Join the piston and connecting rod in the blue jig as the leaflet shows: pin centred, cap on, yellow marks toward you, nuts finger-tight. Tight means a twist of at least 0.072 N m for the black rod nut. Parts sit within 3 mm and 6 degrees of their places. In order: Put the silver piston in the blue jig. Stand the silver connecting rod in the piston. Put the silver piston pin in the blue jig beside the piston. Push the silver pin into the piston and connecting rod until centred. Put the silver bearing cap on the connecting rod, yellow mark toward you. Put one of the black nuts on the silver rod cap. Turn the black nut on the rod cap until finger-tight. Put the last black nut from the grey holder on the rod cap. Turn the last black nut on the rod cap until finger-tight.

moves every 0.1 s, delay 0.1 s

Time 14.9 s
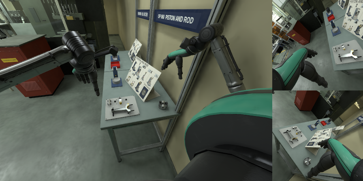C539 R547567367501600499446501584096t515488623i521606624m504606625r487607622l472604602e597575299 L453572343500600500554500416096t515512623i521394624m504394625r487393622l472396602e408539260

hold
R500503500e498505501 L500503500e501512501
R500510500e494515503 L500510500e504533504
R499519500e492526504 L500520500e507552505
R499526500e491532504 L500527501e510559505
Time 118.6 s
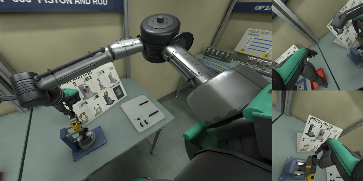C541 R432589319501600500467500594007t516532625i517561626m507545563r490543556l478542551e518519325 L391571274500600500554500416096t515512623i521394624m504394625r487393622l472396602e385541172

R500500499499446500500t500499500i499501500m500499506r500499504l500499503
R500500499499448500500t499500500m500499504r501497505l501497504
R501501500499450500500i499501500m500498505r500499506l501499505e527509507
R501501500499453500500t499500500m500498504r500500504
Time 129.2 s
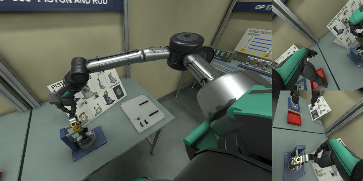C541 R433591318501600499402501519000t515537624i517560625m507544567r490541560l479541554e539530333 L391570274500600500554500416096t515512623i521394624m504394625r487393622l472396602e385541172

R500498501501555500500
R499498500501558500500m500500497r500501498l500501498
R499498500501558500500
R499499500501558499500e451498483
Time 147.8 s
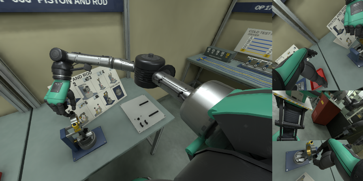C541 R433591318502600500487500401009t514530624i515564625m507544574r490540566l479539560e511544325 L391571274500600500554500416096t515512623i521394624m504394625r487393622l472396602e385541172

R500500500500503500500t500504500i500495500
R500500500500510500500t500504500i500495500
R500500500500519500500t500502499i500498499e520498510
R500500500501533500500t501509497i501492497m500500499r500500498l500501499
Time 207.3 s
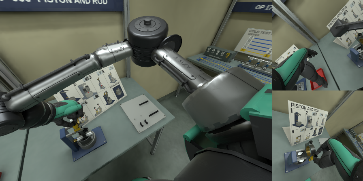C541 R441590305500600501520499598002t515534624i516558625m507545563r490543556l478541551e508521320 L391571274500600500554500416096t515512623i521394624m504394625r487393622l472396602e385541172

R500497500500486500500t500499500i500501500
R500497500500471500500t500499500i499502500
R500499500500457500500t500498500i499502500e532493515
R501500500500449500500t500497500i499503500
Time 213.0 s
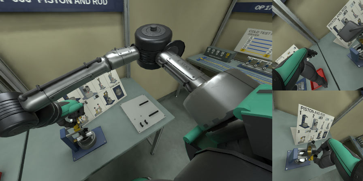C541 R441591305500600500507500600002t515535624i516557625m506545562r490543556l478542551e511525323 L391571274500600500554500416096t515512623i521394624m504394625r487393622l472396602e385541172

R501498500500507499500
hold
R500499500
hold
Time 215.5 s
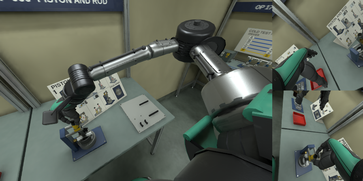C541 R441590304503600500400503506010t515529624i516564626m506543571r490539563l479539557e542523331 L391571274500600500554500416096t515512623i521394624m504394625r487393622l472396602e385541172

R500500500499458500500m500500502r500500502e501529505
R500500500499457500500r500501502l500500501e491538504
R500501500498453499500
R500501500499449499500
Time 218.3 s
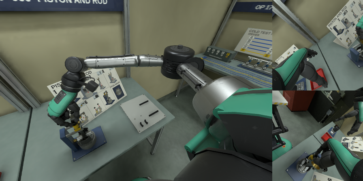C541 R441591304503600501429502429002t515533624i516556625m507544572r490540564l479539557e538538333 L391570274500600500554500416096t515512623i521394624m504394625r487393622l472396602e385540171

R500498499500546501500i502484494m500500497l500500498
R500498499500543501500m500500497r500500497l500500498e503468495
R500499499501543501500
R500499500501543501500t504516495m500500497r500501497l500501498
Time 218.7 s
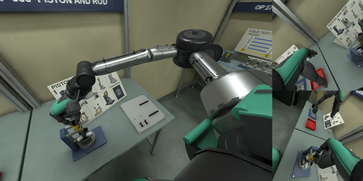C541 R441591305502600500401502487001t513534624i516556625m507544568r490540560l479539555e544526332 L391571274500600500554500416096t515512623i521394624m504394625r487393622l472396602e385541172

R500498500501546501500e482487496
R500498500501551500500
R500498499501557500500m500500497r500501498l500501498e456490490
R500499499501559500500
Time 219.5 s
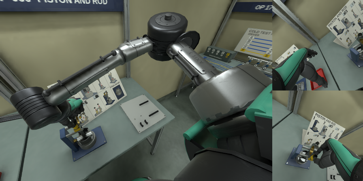C541 R441591305500600499475501597001t515534624i516557626m507544563r490542556l478541551e518519325 L391571274500600500554500416096t515512623i521394624m504394625r487393622l472396602e385541172

R501498499501528499500
R501498500500515499500
R501499500500507499500
hold
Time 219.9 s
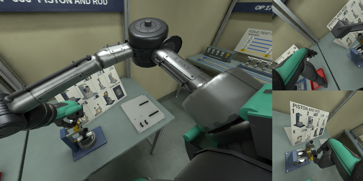C541 R441591305500600501519499598002t515534624i516557626m507545563r490543556l478542551e508522320 L391571274500600500554500416096t515512623i521394624m504394625r487393622l472396602e386541172

hold
R500498499t503514495i503485494
R500497499500499500500t501506498i501493498
R500497500500494500500t500499500i500501500
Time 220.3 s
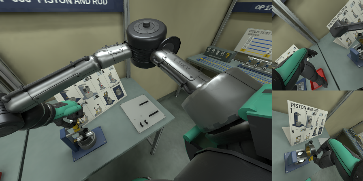C541 R441591305501600501521499598002t515534624i516557626m507545563r490543556l478542551e507522320 L391571274500600500554500416096t515512623i521394624m504394625r487393622l472396602e385541172

R501497500500486500500
R501497500500471500500t500499500i500502500
R501499500500457500500t500498500i500502500e533491515
R500500500500449500500t499496500i499504500
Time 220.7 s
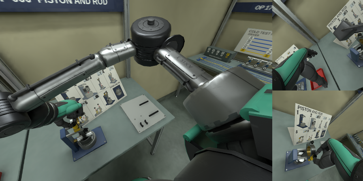C541 R441590305501600501501499600005t515532624i516559626m507545563r490543556l478542551e511521322 L391571274500600500554500416096t515512623i521394624m504394625r487393622l472396602e385541172

R500500500499447500500t500496500i499505499m500499505r500498504l501498503e546496517
R500500500499446500500t500498500m500499504r500499503l500499503
R501500500499446500500i500502500m500499508r500498507l500499504
R501501499500446500500t500501500m499500504r500500504e543508510
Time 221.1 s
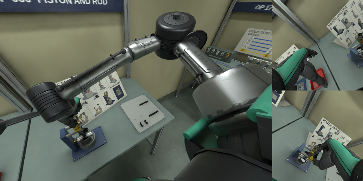C541 R441590305501600500435501576010t515529624i515563625m507544566r490541559l478541553e528519328 L391571274500600500554500416096t515512623i521394624m504394625r487393622l472396602e385540172

R501500499499448500500m499501504r500500504l501498504
R500499500499452500500m500500502r500500502e524499502
R500499501499456500500m500500502r500500502l501499503
R499500501499458500500m500500502r500500502
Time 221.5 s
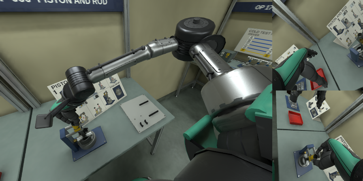C541 R441590304502600501401502515010t515529624i515565626m506544571r490541564l478539558e541521331 L391571274500600500554500416096t515512623i521394624m504394625r487393622l472396602e385541172

R499500500499458500500m500500502e502530507
R500500500498457500500m500500502r500499501e494541506
R501501501498454500500
R501502500499450500500
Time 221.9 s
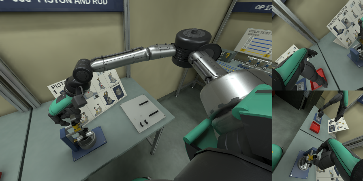C541 R441590304502600501409503458010t515529624i515564626m506544573r490541566l479539559e542530333 L391571274500600500554500416096t515512623i521394624m504394625r487393622l472396602e385541172

R500502499500447500500
R499501499500447499500
R499500499499457499500e462507491
R500500499499471499500
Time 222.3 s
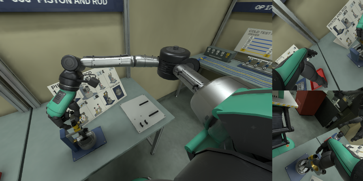C541 R441591304502600501459502409010t515529624i515564626m506544574r490540566l479539559e530541332 L391571274500600500554500416096t515512623i521394624m504394625r487393622l472396602e385541172

R501501500500484499500
R501501500501492500500
R501500501
hold
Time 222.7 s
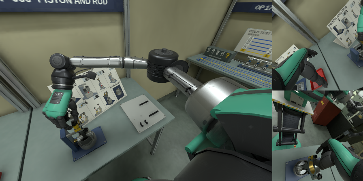C541 R441591304502600500486501401010t515529624i515564626m506544574r490540566l479539559e523541329 L391571274500600500554500416096t515512623i521394624m504394625r487393622l472396602e385541172

hold
hold
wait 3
R500501499
hold
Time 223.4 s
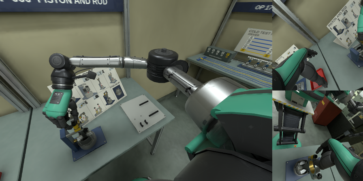C541 R441591304502600501487501401010t515529624i515564626m506544574r490540566l479539559e522541329 L391571274500600500554500416096t515512623i521394624m504394625r487393622l472396602e385541172

hold
hold
Rt500504500i500494500
hold
R500499501499501500500t500504500i501494500
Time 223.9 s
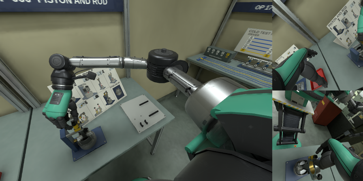C541 R441591304502600501487501401007t515531624i515562626m506544574r490540566l479539559e522541329 L391571274500600500554500416096t515512623i521394624m504394625r487393622l472396602e385541172

R500499501499503500500t500499500i501494500
R500500500500510500500t499500500i501496500
R500500499500520500500t500507498i501493497m500500499r500500499
R500500501501536500500t502515496i502489495m500500497r500500497l500500498e530493508
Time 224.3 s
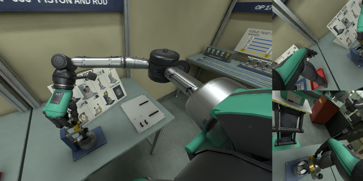C541 R441591304502600500478501402004t515531625i516557626m506544574r490540566l479539559e524541330 L391571274500600500554500416096t515512623i521394624m504394625r487393622l472396602e385541172

R500500501500549500500t503519494i503485493l501500497
R501499501500554501500i502485494m500500497r500500497e542481507
R501499500500554501500i502484493m500500497r500500497l501501497e533471503
R500499499500549501500m500500497
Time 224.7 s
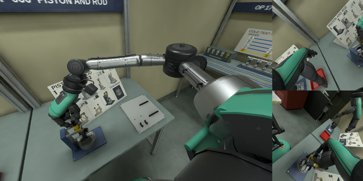C541 R441591305503600500423502436001t515534624i517556625m506544571r490540563l479539556e537537333 L391571274500600500554500416096t515512623i521394624m504394625r487393622l472396602e385540171

R499498499500545501500m500500497r500500497l500500498e514467497
R500498500501542501500i502484494m500500497r500501497l500500498e504464494
R500499500501542500500
R500498499501542500500t504517494m500500497r500501498l500501498
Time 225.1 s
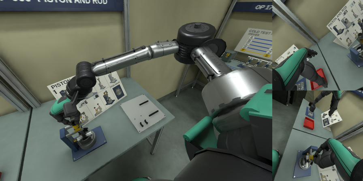C541 R441591305502600499400502493001t514534624i517557625m506544567r490540559l479540553e544524332 L391571274500600500554499416096t515512623i521394624m504394625r487393622l472396602e385541172

R500499500501545500500e482485495
R500499500501551500500m500500497r500501498
R500498500501556500500
R500498500502559500500m500501498r500501499l500501499e450493486
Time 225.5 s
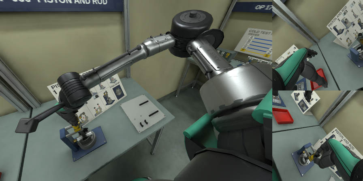C541 R441591305501600498417502555001t515534624i516557626m507544564r490541557l478541552e537518330 L391571274500600500554500416096t515512623i521394624m504394625r487393622l472396602e385541172

R500498500502559500500
R500498499502560499500r499501499e447500480
R500499499501556499500
R501499499501544499500
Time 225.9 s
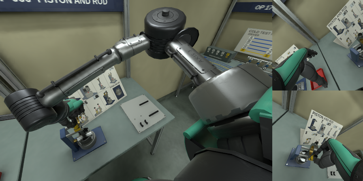C541 R441591305500600499483501599002t515534624i516557626m507545562r490542556l478542551e518517324 L391571274500600500554500416096t515512623i521394624m504394625r487393622l472396602e385541172

R501498499501530499500e476504487
R501498499501516499500
R501498500500507499500
hold
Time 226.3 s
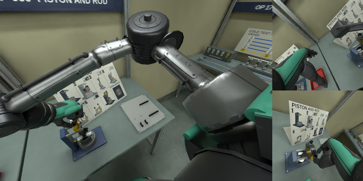C541 R441591305500600501520499598002t516534624i516557626m507545562r489542556l478542551e508519319 L391571274500600500554499416096t515512623i521394624m504394625r487393622l472396602e385541172

hold
R500498499
hold
hold
hold
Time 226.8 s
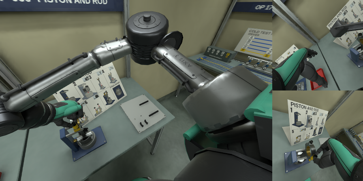C541 R441591305501600500521500598002t516534624i516557626m507545562r489542556l478542551e507519319 L391571274500600500554500416096t515512623i521394624m504394625r487393622l472396602e385541172

hold
R501497499
hold
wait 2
Rt502515495i503484494r500501500
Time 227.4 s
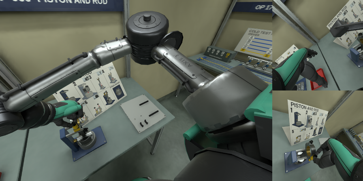C541 R441590305501600500521500598002t516534624i516557626m507545562r489542556l478542551e507519319 L391571274500600500554500416096t515512623i521394624m504394625r487393622l472396602e385541171

R500497499t501507498i501492497
R500497499500499500500t500499500i499500500r500499500
R500496499500494500500i499501500r500499500
R500496500500487500500t500499500i500501500
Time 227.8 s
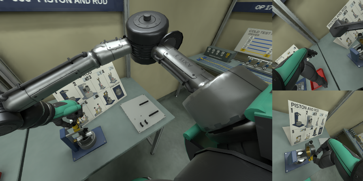C541 R441590305501600500519500598004t516533624i516558626m507545562r490542556l478542551e507519319 L391571274500600500554500416096t515512623i521394624m504394625r487393622l472396602e385541172

R500498500500471500500t500498500i500502500
R501500500500457500500t500496500i500503500e532493515
R501500500499449500500t500497500i500504500
R501500500499447500500t500499500e546495517
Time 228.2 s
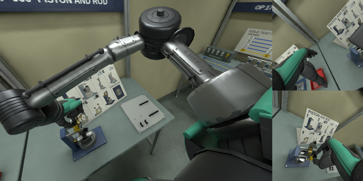C541 R441589305501600500475500597007t516531624i516561626m507545562r490542556l478542551e515517323 L391571274500600500554500416096t515512623i521394624m504394625r487393622l472396602e385541172

R501501500499447500500i499503499m500499505r500500503l500499504
R500500500499446501500t499500500m500499504r500499504l500499503
R500500500499446501500m500499508r500499507l501498506e543510511
R501500500499447500500t499499500m500500505r500499505l501499503
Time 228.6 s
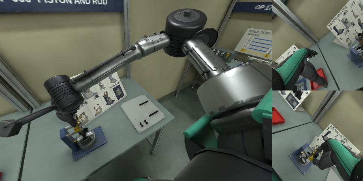C541 R441590304502600500417502555009t516530624i515564625m507544566r490541559l478541554e532517329 L391571274500600500554500416096t515512623i521394624m504394625r487393622l472396602e385540172

R501500500499452500500r500499505l500500503e524502503
R500500500499456501500m500500502r500500502l500500502
R499500501499459501500m500500502r500500502
R499500501499459500500e502530507
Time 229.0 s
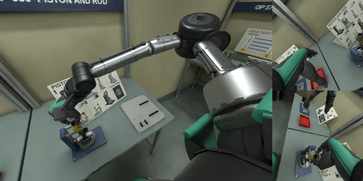C541 R441590304502600500400502493010t515529624i515565625m507544571r490540565l478540558e542519331 L391571274500600500554500416096t515512623i521394624m504394625r487393622l472396602e385540172

R500500501499459500500m499500502l501500501e495543507
R501501500498455500500m499500502
R501502500499451500500
R500501499499447500500m500500501
